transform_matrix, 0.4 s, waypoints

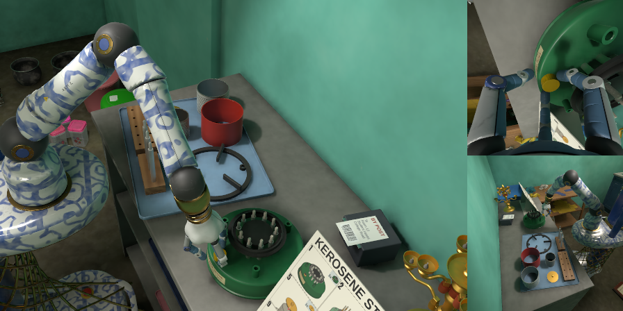R 460 -278 82, 23 -6 -97, 94 -23 24, 41, tips 0 -29 147, 24 16 146, -23 14 146. Base. Camera 284 -960 1052, 22 70 -68, 96 -26 4
matrix: 0.240 0.943 0.232 0.460 0.971 -0.232 -0.060 -0.278 -0.002 0.240 -0.971 0.082; gripper: 0.041; thumb: 0.000 -0.029 0.147; index: 0.024 0.016 0.146; middle: -0.023 0.014 0.146
base: 0.000 0.000 0.000

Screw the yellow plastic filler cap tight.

matrix: -0.450 0.866 0.216 0.461 0.893 0.437 0.109 -0.287 0.000 0.242 -0.970 0.082; gripper: 0.042; index: 0.025 0.015 0.147; middle: -0.024 0.014 0.146
